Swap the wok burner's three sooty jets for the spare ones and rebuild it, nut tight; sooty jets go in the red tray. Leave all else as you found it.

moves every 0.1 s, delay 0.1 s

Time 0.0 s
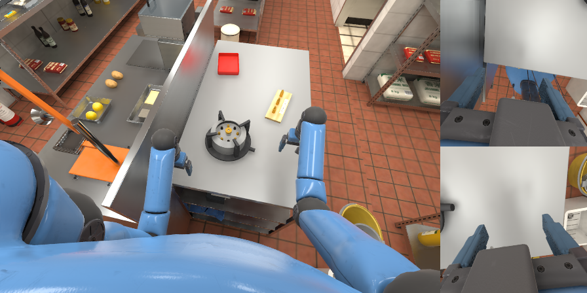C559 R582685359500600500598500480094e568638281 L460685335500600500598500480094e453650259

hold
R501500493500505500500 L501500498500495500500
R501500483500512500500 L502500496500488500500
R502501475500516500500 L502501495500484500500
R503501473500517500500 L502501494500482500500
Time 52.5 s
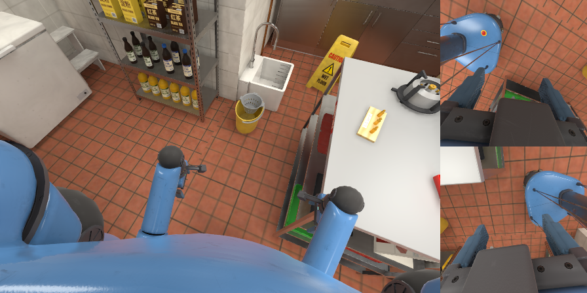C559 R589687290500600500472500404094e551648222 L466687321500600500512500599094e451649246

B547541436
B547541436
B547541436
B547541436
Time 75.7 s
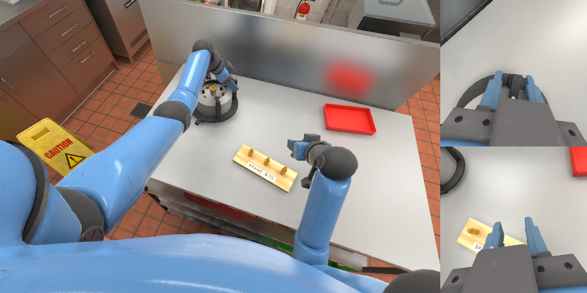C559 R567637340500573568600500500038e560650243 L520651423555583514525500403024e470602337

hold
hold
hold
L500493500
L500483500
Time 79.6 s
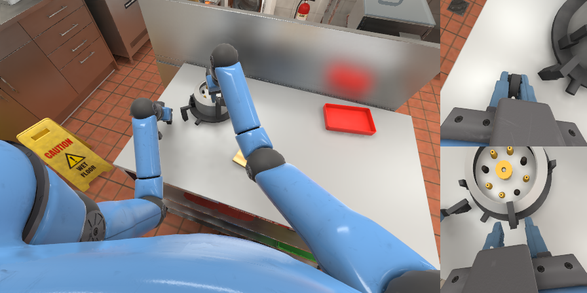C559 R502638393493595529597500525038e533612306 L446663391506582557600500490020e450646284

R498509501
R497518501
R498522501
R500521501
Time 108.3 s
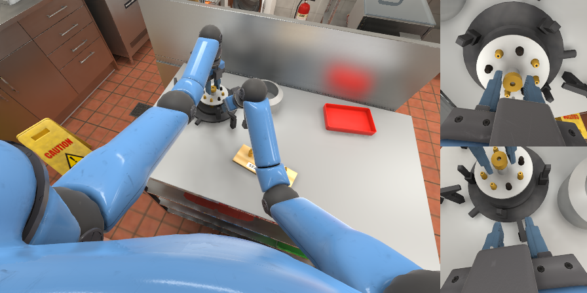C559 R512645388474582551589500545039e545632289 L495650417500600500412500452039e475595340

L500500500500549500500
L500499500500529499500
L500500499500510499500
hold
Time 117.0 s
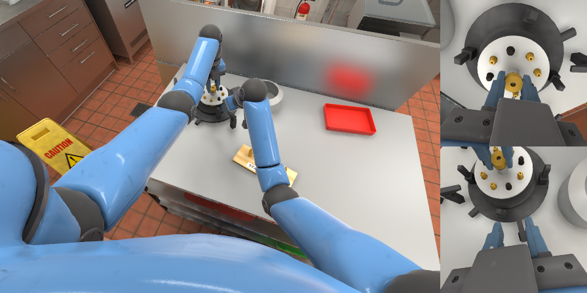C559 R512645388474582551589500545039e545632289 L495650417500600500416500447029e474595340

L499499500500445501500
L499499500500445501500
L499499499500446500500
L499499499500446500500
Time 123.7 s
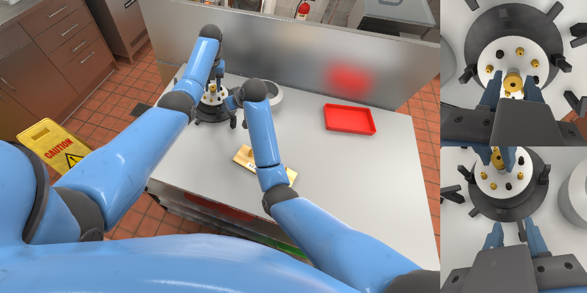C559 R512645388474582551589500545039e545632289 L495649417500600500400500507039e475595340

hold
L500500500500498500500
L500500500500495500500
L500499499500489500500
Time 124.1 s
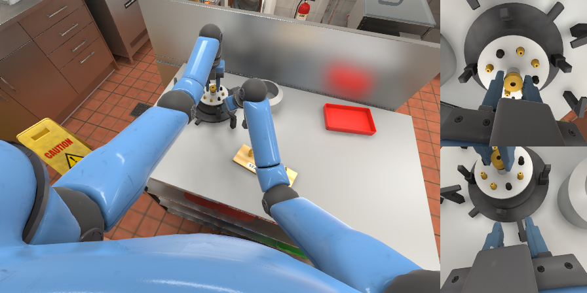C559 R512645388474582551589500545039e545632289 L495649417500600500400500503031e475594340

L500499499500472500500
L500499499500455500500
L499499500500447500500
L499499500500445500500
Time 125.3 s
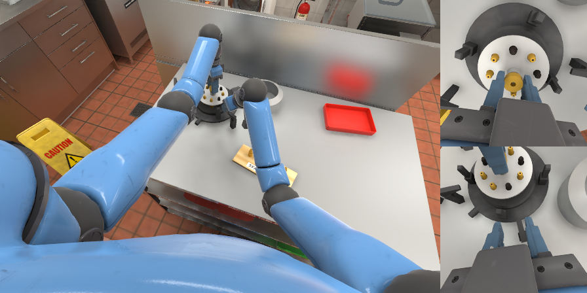C559 R512645388474582551589500545039e545632289 L495649417500600500561500421031e474595339

L499499499500445500500
L499499499500445500500
L499499498500445500500
L499499498499446500500
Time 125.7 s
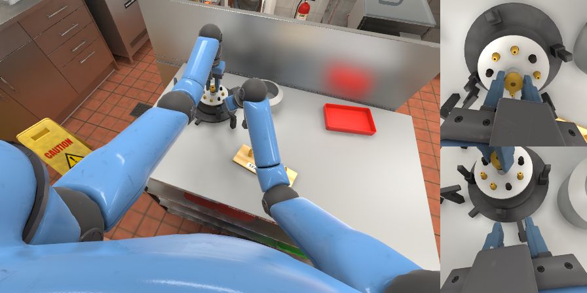C559 R512645388474582551589500545039e545632289 L495649417500600500600500493031e474595339

L499499498499446500500
L499499498500445500500
L500499498500445500500
L500499498500446500500
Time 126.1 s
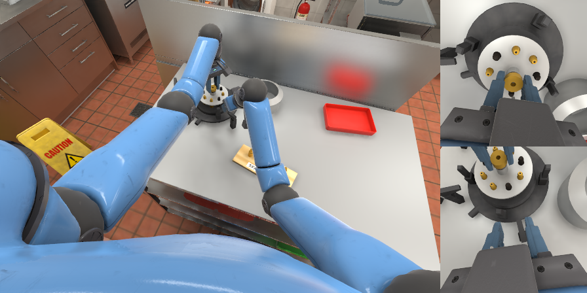C559 R512645388474582551589500545039e545632289 L495649417500600500572500569031e474595339

L500499499500446500500
L500499499500445500500
L500499499500445500500
L500499499500446500500
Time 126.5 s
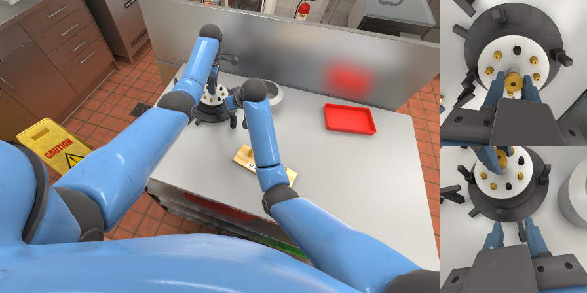C559 R512645388474582551589500545039e545632289 L495649417500600500497500600031e475595339

L500499499500446500500
L500499499500445500500
L500499499500445500500
L500499499500450500500
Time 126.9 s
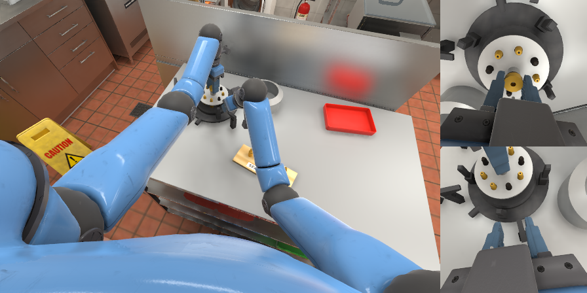C559 R512645388474582551589500545039e545632289 L495649417500600500424500565031e475595339

L500499499500469500500
L500499499500489500500
hold
hold
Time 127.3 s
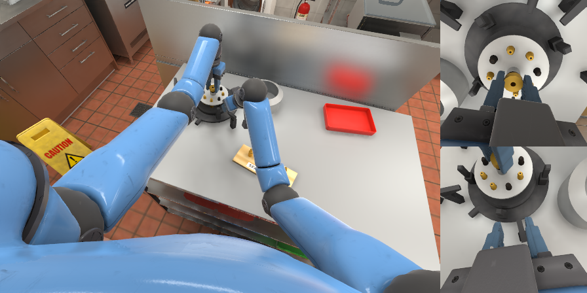C559 R512645388474582551589500545039e545632289 L495649417500600500409500542031e475595339

L500499499500501500510
L500499499500502500508
L500499499500504500500
L500499499500510500500
L500499499500528500500
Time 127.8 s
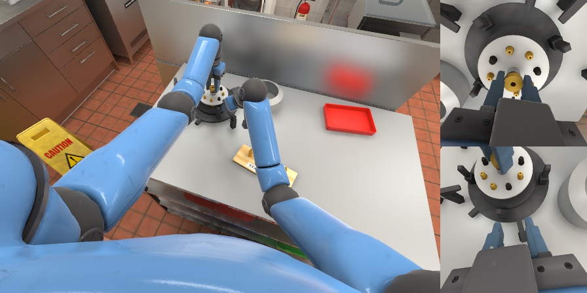C559 R512645388474582551589500545039e545632289 L495649416500600500413500549039e475595339

L500499500500545500500
L500500500500551500500
L500500500500552500500
L500500500500553500500
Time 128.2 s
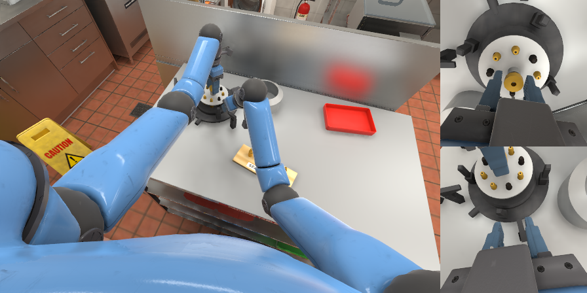C559 R512645388474582551589500545039e545632289 L495649417500600500469500595039e475595339

L500499500500553500500
L500499500500553500500
L500499499500553500500
L500500499500553500500
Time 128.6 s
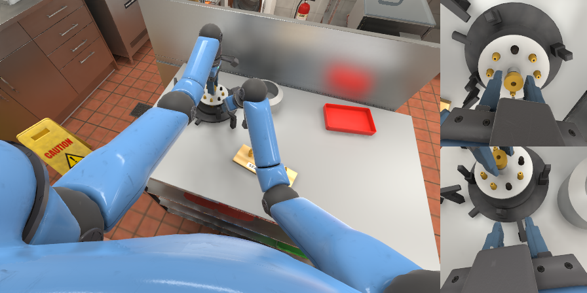C559 R512645388474582551589500545039e545632289 L495649417500600500547500588039e475595339

L500500500500553500500
L500500500500553500500
L499499500500553500500
L499499499500553500500
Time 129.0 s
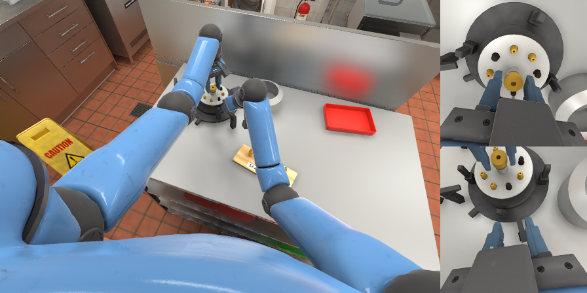C559 R512645388474582551589500545039e545632289 L495649417500600500597500526039e474595339

L500499500500549500500
L500500500500530500500
L500500500500511500500
hold
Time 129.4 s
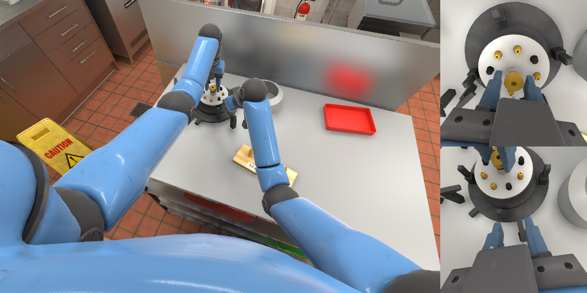C559 R512645388474582551589500545039e545632289 L495649417500600500598500479039e474595339

hold
L500499499500499500481
L500499499500498500500
L500500500500495500500
L500500500500489500500
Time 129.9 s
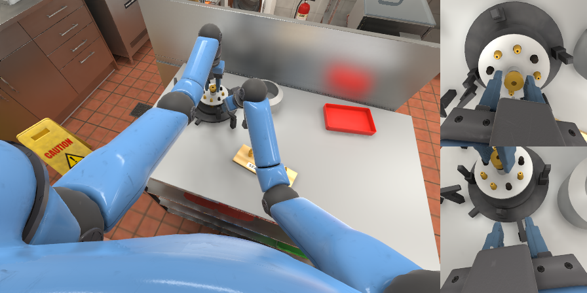C559 R512645388474582551589500545039e545632289 L495649417500600500598500481039e474595339

L500499500500472500500
L500499500500456500500
L500499500500449500500
L499499500500447500500
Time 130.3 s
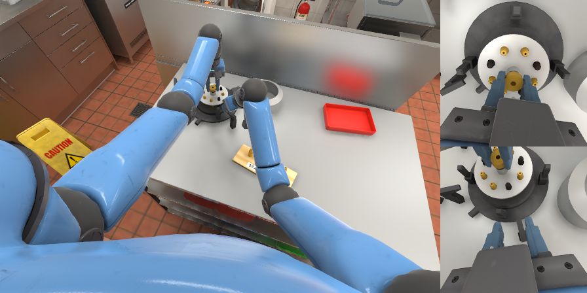C559 R512645388474582551589500545039e545632289 L495649417500600500595500530029e474595339

L499499500500447500500
L499499500500447500500
L499499500500446500500
L499499499499446500500
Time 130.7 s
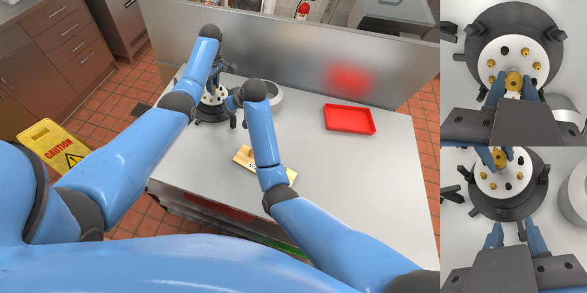C559 R512645388474582551589500545039e545632289 L495649417500600500544500590029e474595339

L499499499499447500500
L499499499500447500500
L499499499500447500500
L499499499500447501500
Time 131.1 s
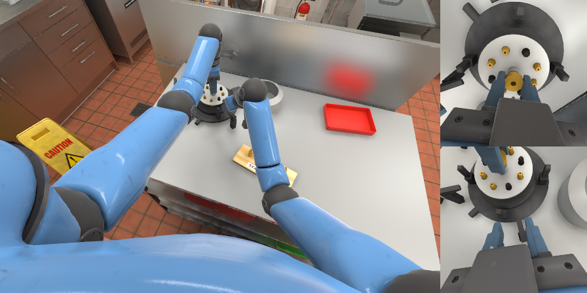C559 R512645388474582551589500545039e545632289 L495649417500600500465500594029e474595339

L499499499499447501500
L499499499500451500500
L499497499500470500500
L499495498500489500500
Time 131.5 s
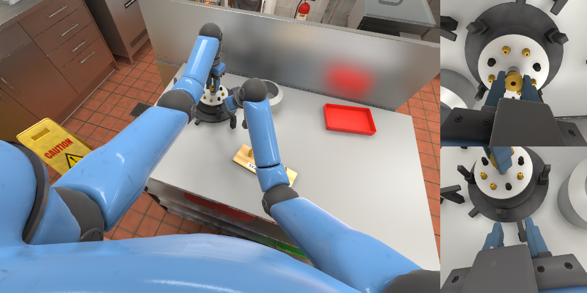C559 R512645388474582551589500545039e545632289 L495649417500600500411500545029e474595339

hold
hold
hold
L496492498499502500500
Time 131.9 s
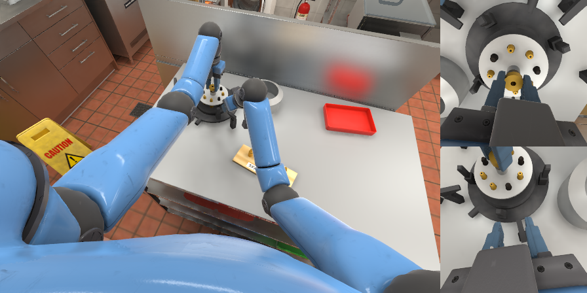C559 R512645388474582551589500545039e545632289 L495648417500600500409500541029e474595339

R498499501 L492486497499505500500
R493498510500499500500 L482487496500507500500
R486497522499499499500 L471494495500510500500
R479496534498499499500 L460501495500513500500
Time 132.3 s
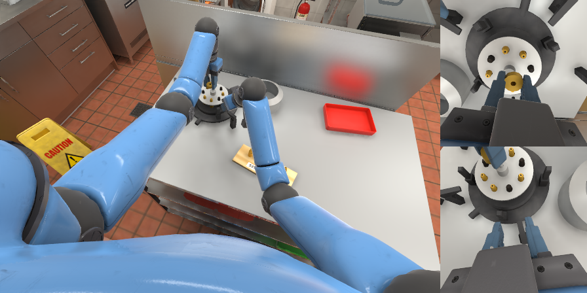C559 R510645392474582550589500546039e543629294 L489643416500600500412500548029e470599339

R475496541498498499500 L454504495500515500500
R476495543499498499500 L452504494500515500500
R477494540499499499500 L453504493500515501500
R482495531499499499500 L454507492499515501500
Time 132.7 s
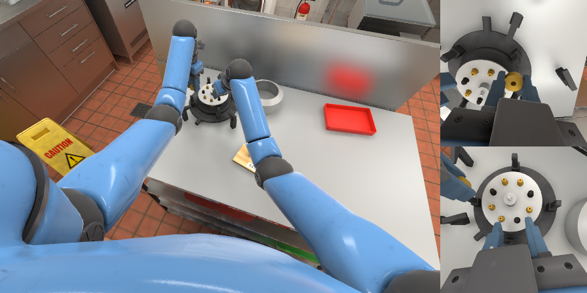C559 R500643409474584547588500548039e537610309 L469645413500600500425500567029e460607335

R487496522 L455512492499515500500
R493497512500499500500 L461520493500515500500
L468529495500514500500
L479536497500514500500
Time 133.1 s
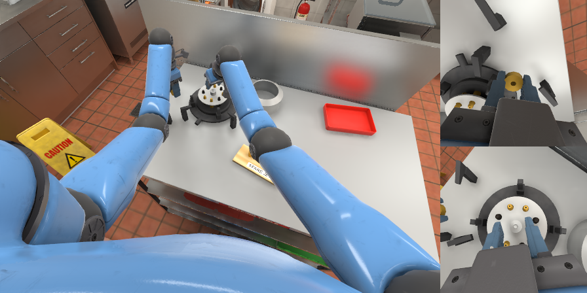C559 R494642417474585546587500549039e534599315 L451652410500600500443500582029e451612332

R501500500 L491541498501514500500
L498536499501512501500
L500528500500509501500
L500517500500505500500
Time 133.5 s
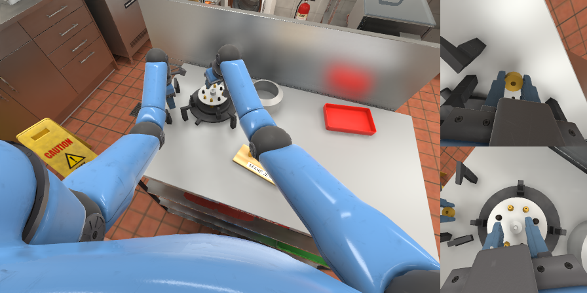C559 R494642417474585546587500549039e534599315 L447669409500600500460500592029e450615330

L500509500
L500504500
hold
hold
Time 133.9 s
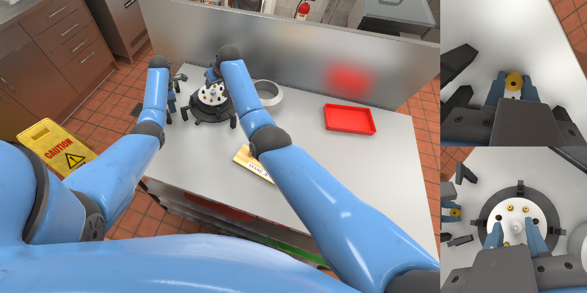C559 R494642418474585546587500549039e534599315 L447673409500600500462500593029e450615330

hold
R501508500
R501516501499501500500
R500519500
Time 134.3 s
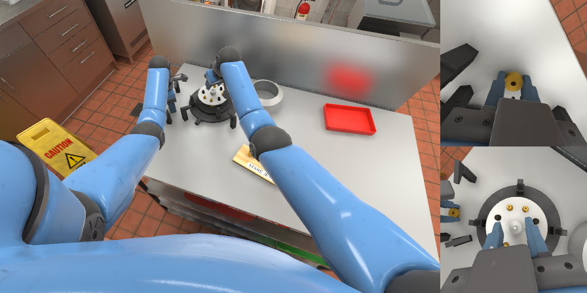C559 R495646418474585545587500549039e534599315 L447673410500600500462500593029e450615330

R500518500
R500515500
R500510500
R500505499
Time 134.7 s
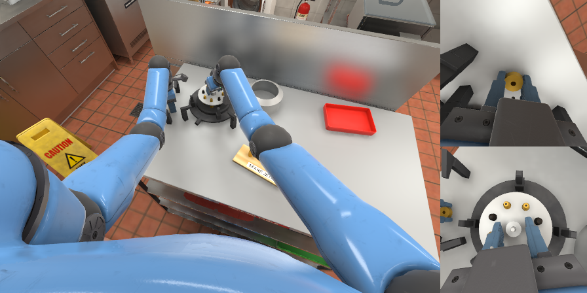C559 R495653418475585545587500549039e534598315 L447673409500600500462500593029e450615330

hold
hold
R500499500500500500477 L500499500500501500515
hold
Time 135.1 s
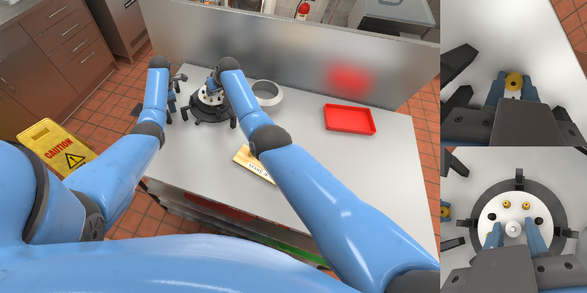C559 R495653418474585545587500549039e534598315 L447673410500600499463500593029e450615330

hold
hold
L500500499
hold
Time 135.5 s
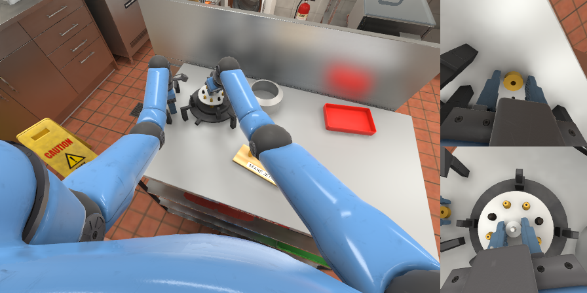C559 R495653418475585545587500549026e534598315 L447673410500600500463500593044e450615330

R500498500 L500498499
R500490500 L500490500500502502500
R500481499 L499482499499504503500
R500474500 L498478499498509506500
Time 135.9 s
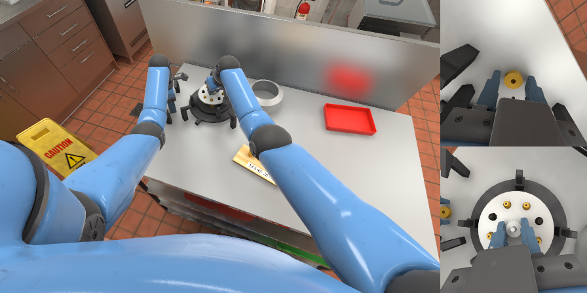C559 R495650417475586545587500549026e534599314 L446669409497600499466500594044e451615330

R501473498 L498479498497513509500
R506476494501503500500 L498479496498515510500
R514483489501507500500 L498480495498515510500
R524489480500512500500 L499481493499515511500
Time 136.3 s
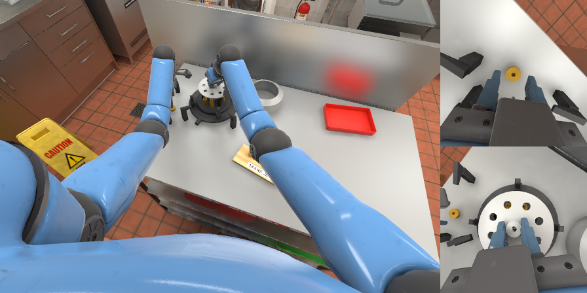C559 R498640415477585547590500544026e535603312 L445660408483598498487500599044e454614330

R532491472500515500500 L500481492499516510500
R537493467500516500500 L499482489500516509500
R539493465500517500500 L500483487501516509500
R539494465500517500500 L500486485501516509500
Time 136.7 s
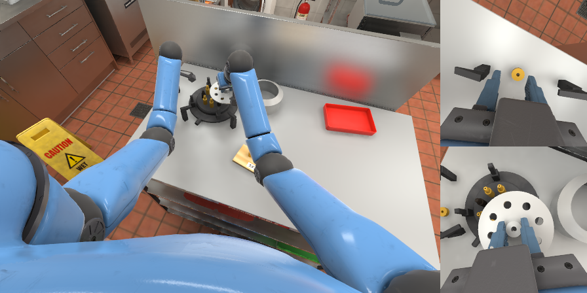C559 R513637402489585551598500521026e540619302 L445652404469595504512500599044e458620325

R539495465500517500500 L501487484501516508500
R540499465500517500500 L501489483501516507500
R539503466500517500500 L502491482502517506500
R536511469500517500500 L503492480502518505500
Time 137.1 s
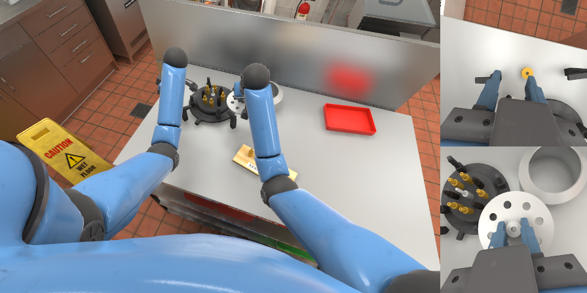C559 R530637387502585552600500496026e545630291 L446648397461591516537500593044e460629316

R531520473500516500500 L502493480501517504500
R521531481500516500500 L503494480501517503500
R512539490500516500500 L504494480501518502500
R505545495500516499500 L504495480501518501500
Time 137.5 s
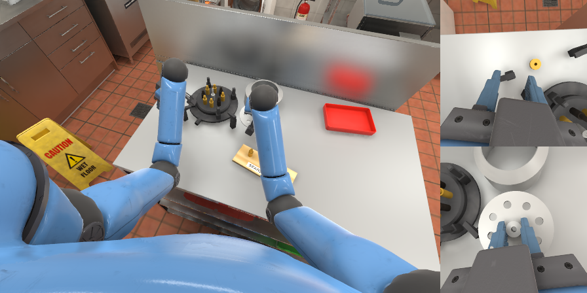C559 R541650379515585550596500471026e548638281 L447645388463588528561500579044e460637305

R502546497500515499500 L503496480501518501500
R501538498500513500500 L503500481500517501500
R500527499501510500500 L504504484500515500500
R500517499500505500500 L503504490500509500500
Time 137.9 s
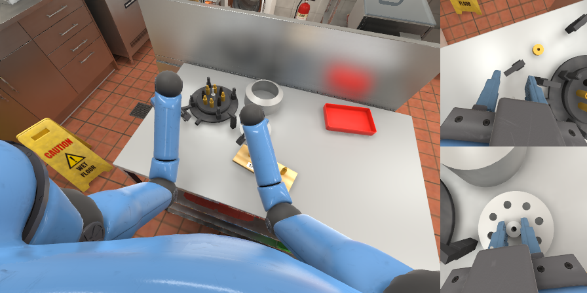C559 R541668379525585546588500452026e548640277 L449645380471588538579500561044e458642295

R500509498
R500503499
hold
R500499499500500500500
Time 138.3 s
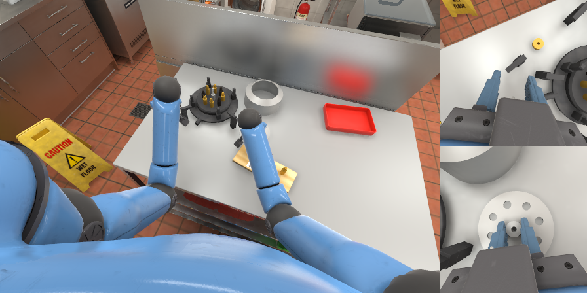C559 R541670378525585545587500451026e548640277 L449645379471588539581500559044e458643294

hold
R500500500500500500514
hold
hold
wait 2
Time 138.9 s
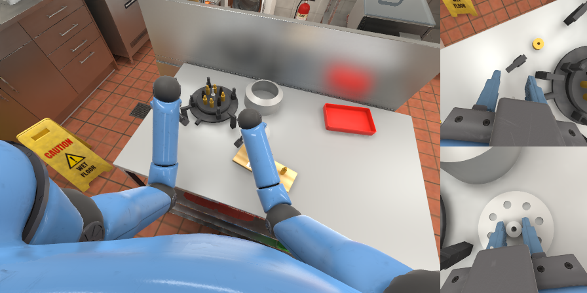C559 R542670379525585545587500451040e548640277 L449645379471588539581500559044e458643294

hold
R500498499
R500490499
R500480500501499500500
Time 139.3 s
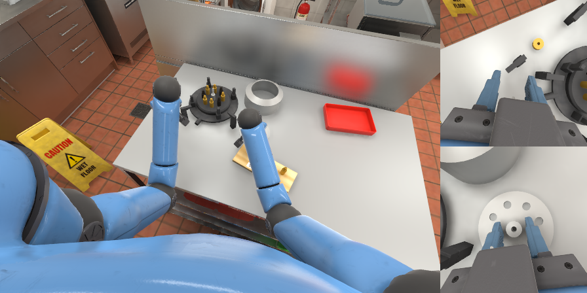C559 R542669378525585545587500452040e548640277 L449645379471588539581500559044e458643294

R497470502502495499500
R493465505502490499500
R484465512502487499500
R476468519503486499500
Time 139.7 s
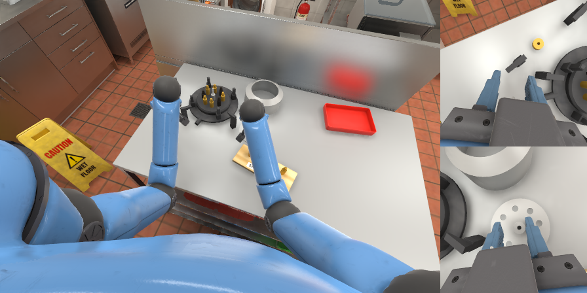C559 R538655381520584551593500464040e546638281 L449645379471588539581500559044e458643294

R467475525504484499500
R461481528504484499500
R458487529504484499500
R458491530504484499500
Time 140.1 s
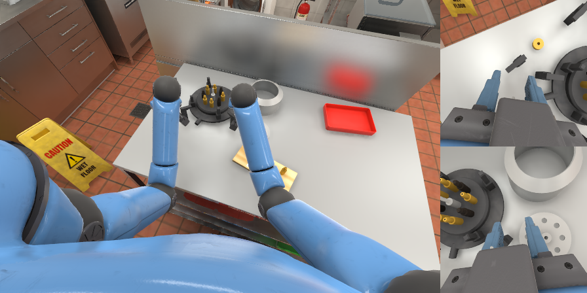C559 R522646393508580559599500487040e541631289 L449645379471588539581500559044e458643294

R458493530504484500500
R458494530504484501500
R457495529504483501500
R457494529504483501500
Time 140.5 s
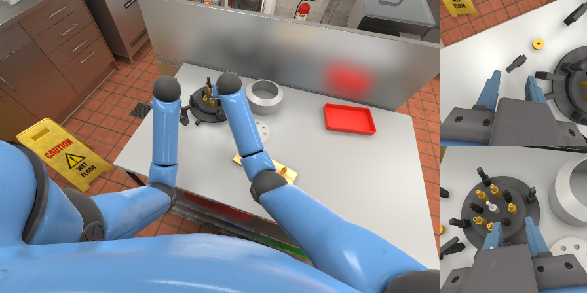C559 R503643406492577564599500512040e535622298 L449645379471588539581500559044e458643294

R458495529504484501500
R461497527504485501500
R470502520503488501500
R481506512502492501500
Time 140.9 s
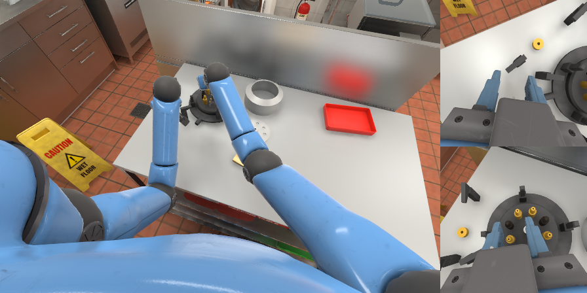C559 R486642418478574564594500533040e530609307 L449645379471588539581500559044e458643294

R491505505502496501500
hold
hold
hold
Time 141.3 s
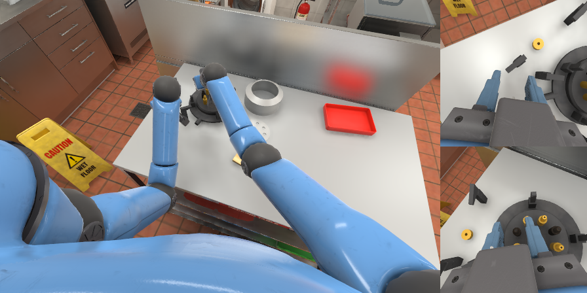C559 R484644419475572564593500537040e529608308 L449645379471588539581500559044e458643294

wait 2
R500501501
hold
R500500501
hold
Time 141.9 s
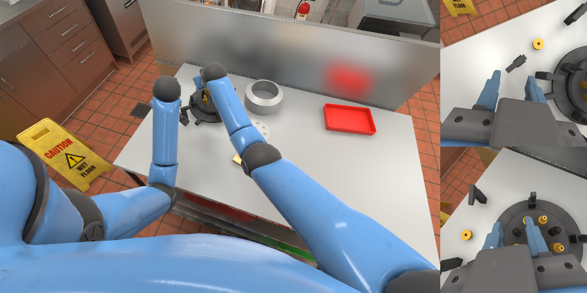C559 R484644419475572564593500536040e529607308 L449645379471588539581500559044e458643294

hold
hold
R500499499500499500485
hold
hold
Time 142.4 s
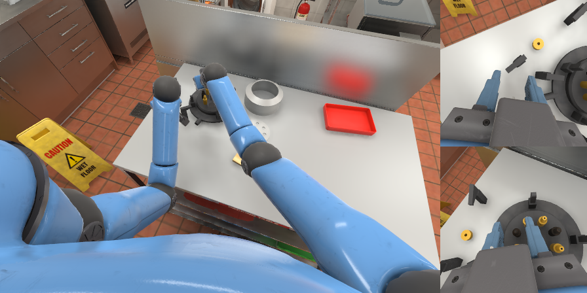C559 R484644419474572564593500537040e530608308 L449645379471588539581500559044e458643294

R500500500
hold
hold
R500506499
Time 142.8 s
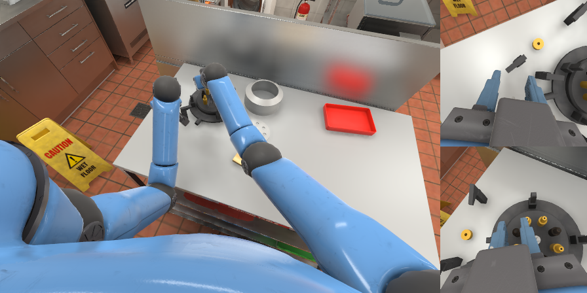C559 R484644419474572564593500537025e529607308 L449645379471588539581500559044e458643294

R500517499499500500500
R500522499
R500519500500499500500
R500514500
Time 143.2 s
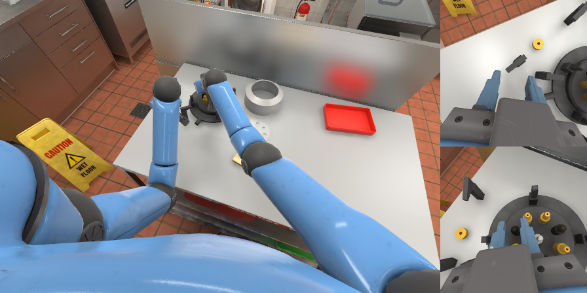C559 R484652419474573563593500538025e530607308 L449645379471588539581500559044e458643294

hold
hold
R499500499
hold
